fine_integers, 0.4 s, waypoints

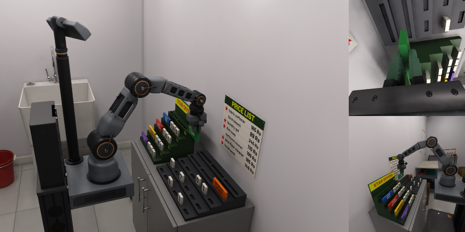R 563 62 246, 6 0 -100, -100 2 -6, 11. Base. Camera -90 -1188 978, 35 84 -42, 93 -37 4
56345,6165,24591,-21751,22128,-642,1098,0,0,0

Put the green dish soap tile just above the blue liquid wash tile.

56163,20175,28347,-21410,21806,-1289,0,1,0,5
